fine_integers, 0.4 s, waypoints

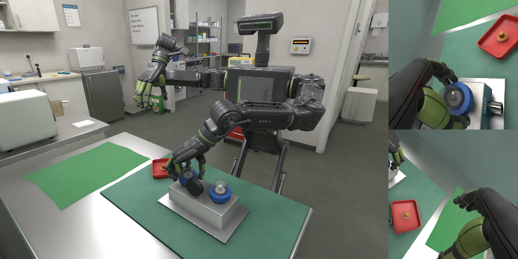R 494 -256 1078, 0 0 -100, 100 0 0, 96, tips 15 -12 123, 21 106 124, 4 106 125, -13 107 122, -28 104 102. L 634 -27 914, 0 1 -100, -47 88 1, 59, tips 16 -9 125, 24 -83 125, 6 -84 125, -10 -41 59, -22 -41 53. Camera 1070 269 1289, -78 -48 -39, -52 85 -2
49362,-25606,107848,-22196,-22191,20,9600,1493,-1202,12307,2112,10564,12424,394,10633,12532,-1256,10668,12163,-2815,10436,10223,63428,-2692,91409,7546,-30484,-167,5935,1612,-893,12471,2397,-8304,12528,597,-8352,12520,-961,-4095,5850,-2152,-4060,5289

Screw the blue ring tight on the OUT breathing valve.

49298,-25599,107898,-22214,-22205,20,9600,1492,-1201,12307,2112,10562,12425,393,10631,12533,-1256,10666,12164,-2816,10434,10224,63330,-2709,91405,17219,-26290,-124,6429,1507,-787,12472,2401,-8615,12554,599,-8510,12534,-958,-3988,6520,-2145,-3900,5955
